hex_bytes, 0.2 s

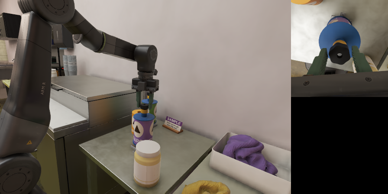R 5 224 692, 0 100 0, 92 0 -39, 46. Base. Camera 438, 1 26 97, 100 -4 0

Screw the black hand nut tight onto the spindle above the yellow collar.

7FD8037FB8068002D6950800800800
